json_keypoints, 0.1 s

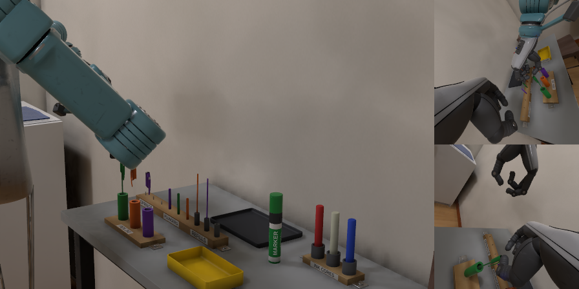R 406 69 940, 15 0 -99, 80 58 12, 5, tips 17 33 107, 18 61 108, 6 43 73. L 412 215 1007, 7 -8 -99, -66 75 -11, 5, tips 18 -32 106, 18 -61 108, 6 -43 74. Base. Camera -284 -1341 1384, 54 80 -26, 83 -55 1
{"right": {"points": [387.8, 69.1, 1058.8, 395.7, 61.5, 938.7, 415.5, 75.8, 941.6], "thumb": [17.4, 32.6, 106.6], "index": [18.2, 61.1, 107.8], "middle": [6.3, 43.4, 73.4]}, "left": {"points": [403.3, 224.6, 1125.9, 404.0, 224.3, 1005.3, 420.3, 205.8, 1008.0], "thumb": [17.6, -32.5, 106.3], "index": [18.1, -61.5, 108.2], "middle": [5.8, -43.1, 74.3]}, "base": [0.0, 0.0, 0.000]}

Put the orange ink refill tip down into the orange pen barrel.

{"right": {"points": [404.3, 48.3, 1071.8, 411.0, 42.2, 951.5, 431.4, 55.3, 954.5], "thumb": [17.5, 32.1, 106.5], "index": [17.9, 60.5, 107.7], "middle": [6.1, 43.6, 74.1]}, "left": {"points": [403.6, 224.7, 1126.1, 404.2, 224.4, 1005.5, 420.6, 205.8, 1008.2], "thumb": [17.8, -32.5, 106.2], "index": [18.0, -60.9, 108.1], "middle": [5.7, -43.2, 74.5]}, "base": [-0.1, 0.2, 0.000]}
